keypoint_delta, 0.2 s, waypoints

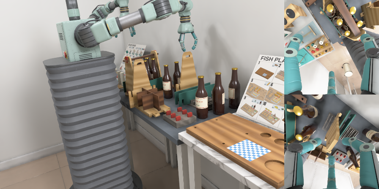R 246 210 1429, 0 100 0, 45 0 -89, 58, tips 0 -37 147, 32 19 147, -32 19 147. L -117 110 1715, 0 100 0, 43 0 -90, 142, tips 0 82 147, 71 -41 147, -71 -41 147. Base. Camera 538, -4 31 95, 99 11 0

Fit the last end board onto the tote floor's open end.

R499523499502501496498500504t500499500i499499500m500500500 L500500500 B500500500
